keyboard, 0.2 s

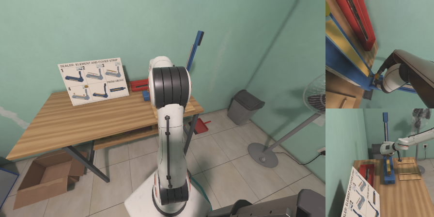R 108 457 804, 70 71 14, -14 -6 99, 10, tips 20 44 177, 22 87 178, 10 63 92, -14 60 82, -31 58 74. Base. Camera 566, 0 69 73, 100 0 0

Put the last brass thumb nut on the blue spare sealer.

> a1 f3 x10
